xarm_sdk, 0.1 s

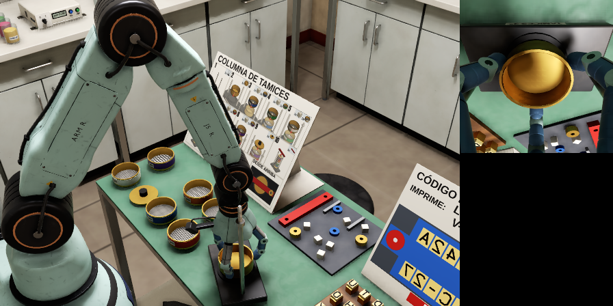R 332 -129 54, 1 0 -100, 83 56 0, 72, tips 0 -44 146, 39 22 147, -38 22 146. Base. Camera -131 -763 922, 47 65 -59, 79 -61 -4
arm.set_servo_cartesian([331.8, -129.4, 54.0, 179.9, 0.4, 124.0])
arm.set_gripper_position(434)
arm.move_thumb(0.0, -44.3, 146.1)
arm.move_index(39.2, 22.2, 146.5)
arm.move_middle(-37.5, 21.7, 146.1)
base.move(0.0, 0.0, 0.0)

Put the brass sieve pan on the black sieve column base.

arm.set_servo_cartesian([331.8, -129.5, 47.0, 179.8, 0.4, 123.9])
arm.set_gripper_position(346)
arm.move_thumb(0.0, -34.3, 144.1)
arm.move_index(26.2, 14.2, 143.5)
arm.move_middle(-26.6, 15.7, 144.1)
base.move(-0.1, 0.1, 0.0)
